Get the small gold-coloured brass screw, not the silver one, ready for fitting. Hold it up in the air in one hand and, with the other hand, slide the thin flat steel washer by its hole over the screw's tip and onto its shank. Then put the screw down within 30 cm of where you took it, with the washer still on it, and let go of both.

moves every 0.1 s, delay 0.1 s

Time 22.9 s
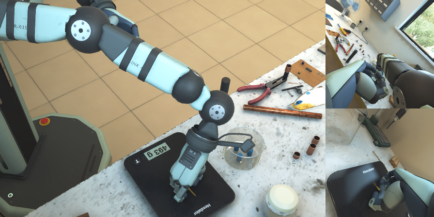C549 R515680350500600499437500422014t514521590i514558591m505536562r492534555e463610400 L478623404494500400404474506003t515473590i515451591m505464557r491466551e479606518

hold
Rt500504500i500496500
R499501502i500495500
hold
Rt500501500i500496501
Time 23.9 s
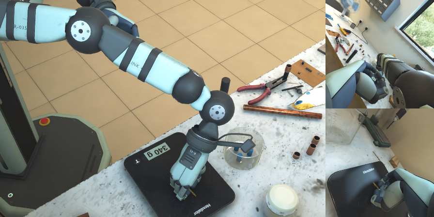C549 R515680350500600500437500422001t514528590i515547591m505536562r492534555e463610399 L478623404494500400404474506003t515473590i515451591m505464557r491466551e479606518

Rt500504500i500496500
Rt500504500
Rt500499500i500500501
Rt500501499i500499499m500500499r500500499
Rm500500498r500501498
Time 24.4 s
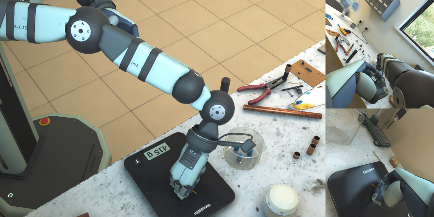C549 R515680350500600500437500422000t514532591i516544592m505536562r492534555e463610399 L478623404494500400404474506003t515473590i515451591m505464557r491466551e479606518

Rt501502499i501498499r500500498 Lt500498500i500503499
R498500502i500498500m500500498r500500498
R498498502r500500498
R498496501m500500498
R498493501
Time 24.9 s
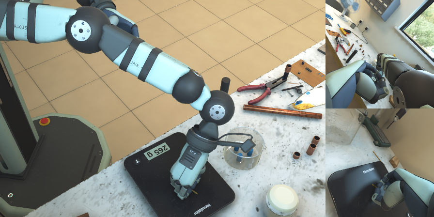C549 R515680350500600500437500422000t515531590i516543591m505536559r492534553e463609400 L478623404494500400404474506003t514474591i515452591m505464557r491466551e479606518

R498490501
R498488502
R498489501
R498490501
R498492500
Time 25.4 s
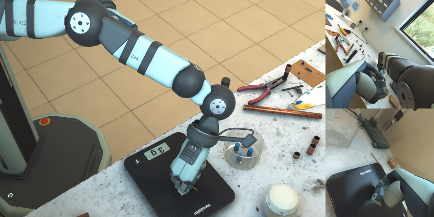C549 R515676350500600500438500422000t515532590i516543592m506536558r492534552e463606401 L478623404494500400404474506003t514474591i515452591m505464557r491466551e479606518

R498494501
hold
hold
hold
R496491503502497499500 L501498502500502498500
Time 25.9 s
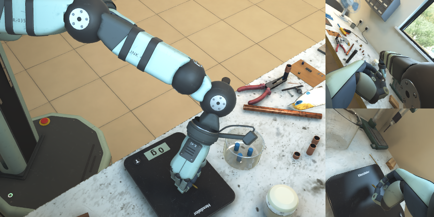C549 R515674350500600500438500422000t515532590i516543592m506536558r492534552e463604401 L478623404494500400404474506003t514474591i515452591m505464557r491466551e479606518

R492482505504493497500 L502497504501504496500
R488474508507489495500 L504495507502506494500
R484471510509486495500e490456517 L504493508503508493500
R481469513510483494500 L506494507504510492500
R477469515512480493500t500502500i501498499 L507493507504512491500
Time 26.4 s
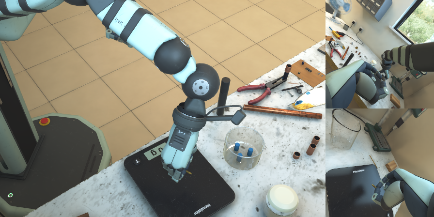C549 R510664354506599511453513413000t515532590i516543592m506536558r492534552e461587407 L480621406484505401403482515003t514474591i515452591m505464557r491466551e479603523

R475470518513479492500 L508493508504514489500
R474472519514478491500 L508492508505515488500
R475475520514478491500 L507493508506515487500
R475477520514478492500 L506494506506515487500
R475479520513479492500 L505495505505515488500
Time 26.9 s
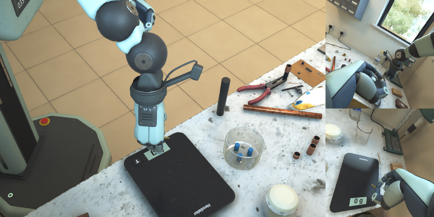C549 R499650363512593535488537408000t515532591i517543592m505536558r492534552e449565415 L483619409465517408407498536003t514474591i515452591m505464557r491466551e477598531

R475480520514478492500 L504496504505515488500
R475481522514478492500e481481490 L503497503505516487500
R476482523514478492500 L501498501506516487500
R477484524514478492500 L499499499506515488500
R477485525514478492500 L497500498505514488500
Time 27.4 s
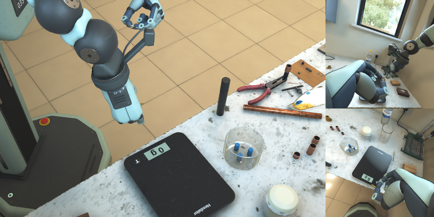C549 R486639377504578562533558425000t515532591i517543592m505536558r492534552e437553412 L485618411446538425423514562003t514474591i515452591m505464557r491466551e476593532

R478485526514478491500 L496502497505513489500e501497488
R479485528514478491500 L494503496504512490500e501497487
R482486529513479492500 L494504495503510492500
R485487530512480493500 L493504495503508494500
R491489529511482494500 L494504496503506496500
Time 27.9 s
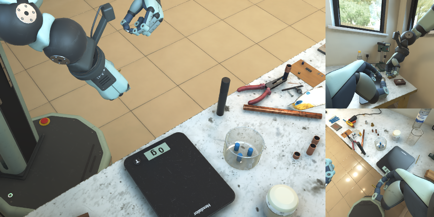C549 R475631391488561578565564460000t515532591i517543592m505536558r492534552e428547404 L483620410440553441441521578003t514474591i515452591m505464557r491466551e476589526

R496490528509486495500 L495503497501504497500t501497499i500501500
R501492522506491496500 L497502498500502498500
R504495517503495498500 L498501500500501499500
R505497510
R503498506501499500500
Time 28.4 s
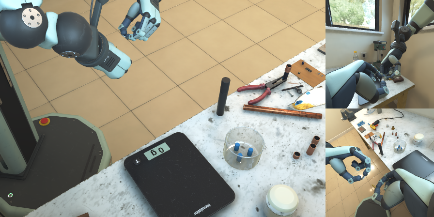C549 R474627402476553581575563481000t515532591i517543592m505536558r492534552e426546401 L481621408439557445447521582003t515473591i515452592m505464557r491466551e476589522

hold
hold
hold
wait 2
L495501497
L492503493
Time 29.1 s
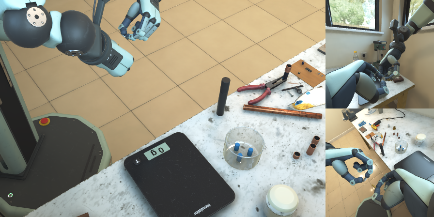C549 R475627403476552582576563482000t515532591i517543592m505536558r492534552e426547401 L481621408439557445446521582003t515473591i515452592m505464557r491466551e476589522

L491503492
L494503495
L496502498
L498501500
hold
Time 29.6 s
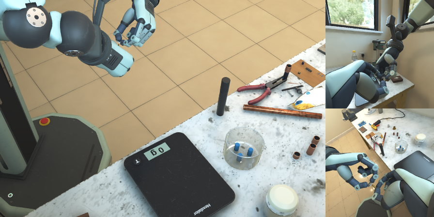C549 R475627403476552582575563482000t515532591i517543592m505536558r492534552e427547401 L479623405439557445446521582003t515473591i515452592m505464557r491466551e476589520

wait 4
L498500499
L498501498
L498501498
L497501498
L497501498
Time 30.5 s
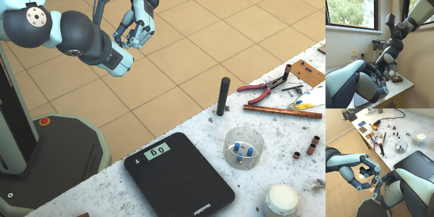C549 R475627403476553582575563482000t515532591i517543592m505536558r492534552e426547401 L478624404439557445446521582003t515473591i515452592m505464557r491466551e476589519

L497501499
L498501499
hold
L498500501
hold
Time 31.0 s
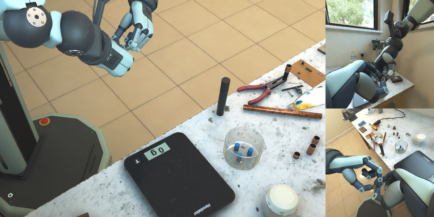C549 R475627403476553582575563482000t515532591i517543592m505536558r492534552e426547401 L477624403439557445446521582003t515473591i515452592m505464557r491466551e476590518

hold
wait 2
Lt500499499
Lt500501500i500501500
Li500499500
Lt500501500
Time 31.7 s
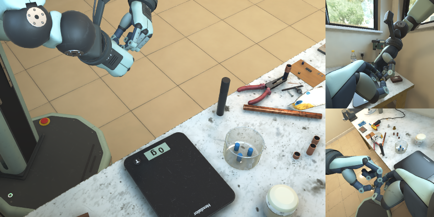C549 R475627403476553582575563482000t515532591i517543592m505536558r492534552e426547401 L477625403439557445446521582003t515474591i515452592m505464557r491466551e476590518

Lt500501500i500498500
Lt500503500i499495500m500500501r500500501
Lt500506501i499492499m500500502r500500503
Lt499506500i499492500m500500504
Lt499503500r500500503
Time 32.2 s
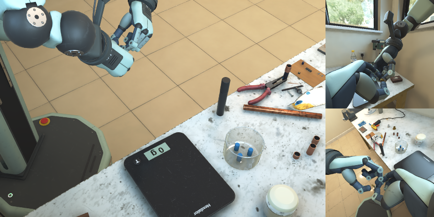C549 R475627403476553582575563482000t515532591i517543592m505536558r492534552e426547401 L477625403439557445446521582009t515477591i515447592m505464558r491466552e476590518

Lm500500503
L502497503i500499500
L506493508r500500501
L511488515
L515485521
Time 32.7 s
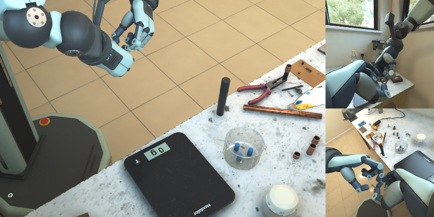C549 R475627403476552582575563482000t515532591i517543592m505536558r492534552e426547401 L478623404439557445446521582014t514480591i514442592m505464562r491466555e476589519

R498499498499501499500 L517485528
R497499492497503498500 L516486535
R498500485495506498500 L513489537
R499501480493508497500 L509493535
R502503475492510496500 L506496528
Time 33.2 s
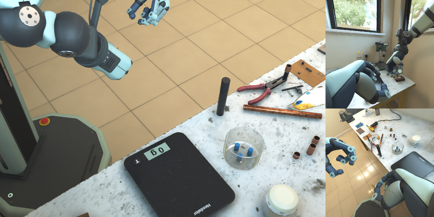C549 R475627399481556581576561476000t515532591i517543592m505536558r492534552e425546401 L487617419439557445446521582014t514480591i514442592m505464562r491466555e474586531

R506506471490512495500 L504498522
R511510467488514495500 L501499513
R516514464487515494500e515508507 L500500506
R521517463486516493500
R525521464485517493500
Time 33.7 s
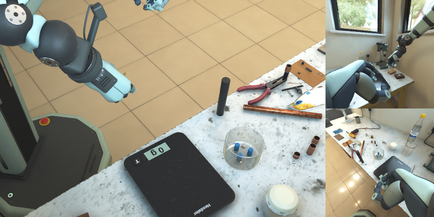C549 R480632383503571571572547450000t515532591i517543592m505536558r492534552e428547404 L489616428439557445446521582014t514480591i514442592m505464562r491466555e472586539

R528524466485517493500
R530527468486517493500 L499499501
R532530469486516493500
R532533471487516493500
R531535474488514493500
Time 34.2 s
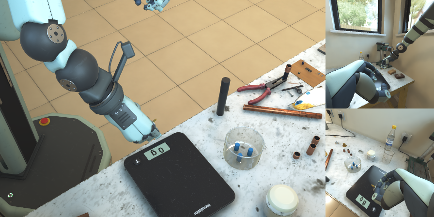C549 R496645364530584546557523421000t515532591i517543592m505536558r492534552e440556406 L489616428439557445446521582014t514480591i514442592m505464562r491466555e472586539

R530538476489513494500
R526539479491511495500
R521538484493508496500e525540501
R516534488495506497500e520537499
R512530492497504498500
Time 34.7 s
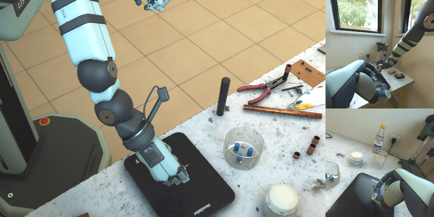C549 R511665351544587523541504409000t515532591i517543592m505536558r492534552e455575407 L489616428439557445446521582014t514480591i514442592m505464562r491466555e472586539

R507524494498503499500
R503518496
R501512498
R499508500
R498505500
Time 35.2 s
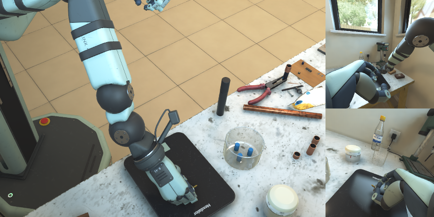C549 R515677348547587518537500407000t515532591i517543592m505536558r492534552e460585405 L489616428439557445446521582014t514480591i514442592m505464562r491466555e472586539

R498503500
R498502500
R498501500
hold
hold
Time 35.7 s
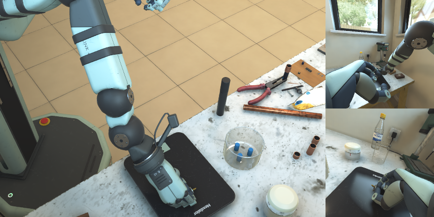C549 R515679348547586518537500407000t515532591i517543592m505536558r492534552e460587404 L489616428439557445446521582014t514480591i514442592m505464562r491466555e472586539

hold
hold
hold
R499499500 L498500500
hold
hold
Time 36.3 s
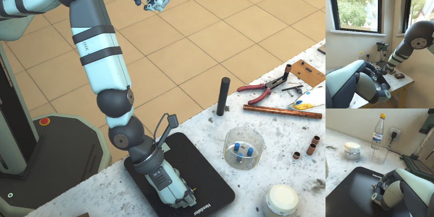C549 R515679348547587518537500407000t515532591i517543592m505536558r492534552e460587404 L489616428439557445446521582014t514480591i514442592m505464562r491466555e472586539

R499499500 L499499500
hold
hold
Rt500501500i500499499
Rt499500500i500499500
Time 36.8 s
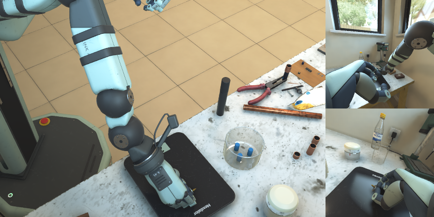C549 R515679347547587518537500407000t515532591i517543592m505536558r492534552e460587404 L489616428439557445446521582014t514480591i514442592m505464562r491466555e472586538

Rt500499500i500501500
hold
Rt500498500i500502500
Rt500496500i499506500m500500502r500500501
Rt500493500i499509500m500500503r500500503
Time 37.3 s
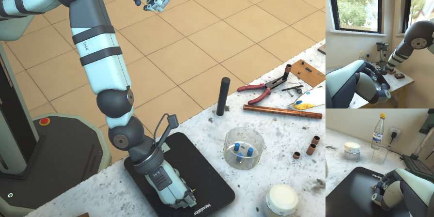C549 R515679347547587518537500407000t515531591i517545592m505536558r492534552e460587404 L489616428439557445446521582014t514480591i514442592m505464562r491466555e472586538

Rt500490500i498511500m500500503
Rt499490500i498511499m500500503
Rt499493501r500500501
Rt499497500i499504500r500500501
hold
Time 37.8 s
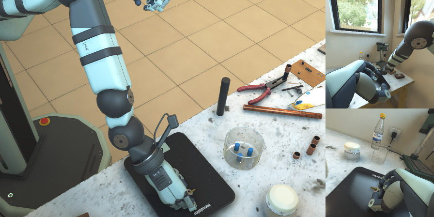C549 R515679347547587518537500407015t514520591i514558591m505536562r492534555e460587404 L489616428439557445446521582014t514480591i514442592m505464562r491466555e472586538

R499495501t500501499
R499489501
R498481502
R496474503
R492468506
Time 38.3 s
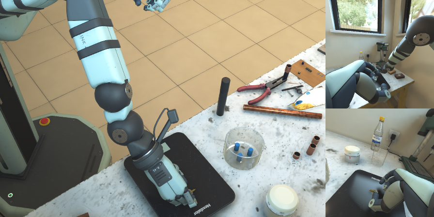C549 R515674348547587518537500407015t514520590i514559592m505536562r492534555e459584405 L489616428439557445446521582014t514480591i514442592m505464562r491466555e472586538

R487464510e489475517
R483464514e487474520
R481469517e483471515
R481477516e481471505
R483484514e482475500
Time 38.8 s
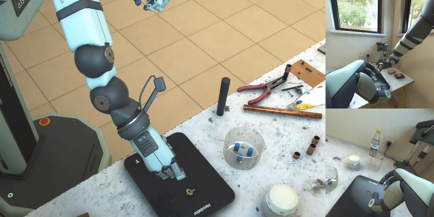C549 R507657354547586518537500407015t514520590i514559592m505536562r492534555e452570413 L489616428439557445446521582014t514480591i514442592m505464562r491466555e472586538

R488490510e487484499
Re494493499
hold
hold
hold
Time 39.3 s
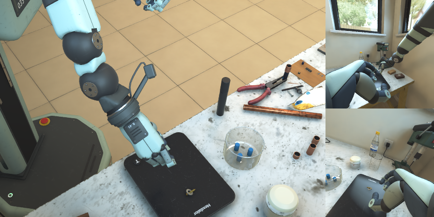C549 R504654357547587518537500407015t514520590i514559592m505536562r492534555e446562413 L489616428439557445446521582014t514480591i514442592m505464562r491466555e472586538

hold
hold
hold
hold
hold
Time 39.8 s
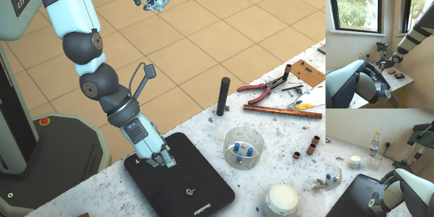C549 R504654357547587518537500407015t514520590i514559592m505536562r492534555e446562413 L489616428439557445446521582014t514480591i514442592m505464562r491466555e472586538

hold
hold
hold
hold
hold
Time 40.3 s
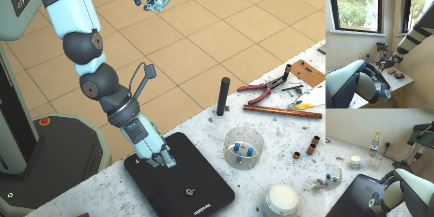C549 R504654357547587518537500407015t514520590i514559592m505536562r492534555e446562413 L489616428439557445446521582014t514480591i514442592m505464562r491466555e472586538

done
